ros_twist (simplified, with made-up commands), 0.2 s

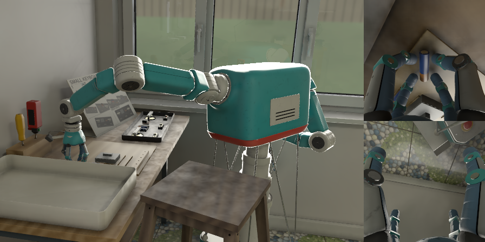R 152 -253 553, -2 2 -100, 99 13 -2, 126, tips 0 -73 123, 72 0 123, 0 72 123, -72 0 123. L 312 690 754, 0 -1 -100, 83 56 -1, 33, tips 0 23 123, 23 0 123, 0 -23 123, -23 0 123. Base. Camera -889 1157 1291, 74 -61 -29, -63 -78 3

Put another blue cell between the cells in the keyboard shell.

right_twist: {linear: {x: 0.000, y: 0.000, z: 0.000}, angular: {x: 0.00, y: 0.00, z: 0.00}}
right_gripper: {position: 0.126}
right_thumb: {thumb_x: 0.000, thumb_y: 0.000, thumb_z: 0.000}
right_index: {index_x: 0.000, index_y: 0.000, index_z: 0.000}
right_middle: {middle_x: 0.000, middle_y: 0.000, middle_z: 0.000}
right_ring: {ring_x: 0.000, ring_y: 0.000, ring_z: 0.000}
left_twist: {linear: {x: 0.000, y: 0.000, z: 0.000}, angular: {x: 0.00, y: 0.00, z: 0.00}}
left_gripper: {position: 0.026}
left_thumb: {thumb_x: 0.000, thumb_y: -0.025, thumb_z: 0.000}
left_index: {index_x: -0.025, index_y: 0.000, index_z: 0.000}
left_middle: {middle_x: 0.000, middle_y: 0.026, middle_z: 0.000}
left_ring: {ring_x: 0.026, ring_y: 0.000, ring_z: 0.000}
cmd_vel: {linear: {x: 0.000, y: 0.000}, angular: {z: 0.00}}
